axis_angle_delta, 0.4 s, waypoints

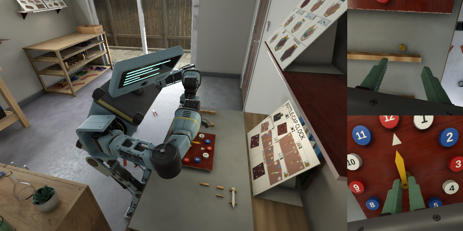R 431 -56 936, 0 -2 -100, -2 -100 2, 13. L 388 164 952, -1 1 -100, -98 19 1, 60. Base. Camera 526 -755 1606, -21 78 -59, 97 24 -3

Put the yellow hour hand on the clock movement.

right position: 0.2 0.0 -1.8; rotation: 0.40 0.15 -0.90 0.5; gripper: 0.7
left position: 0.0 0.1 0.0; rotation: -0.56 0.21 -0.80 0.1
base: 0.0 0.0 0.0
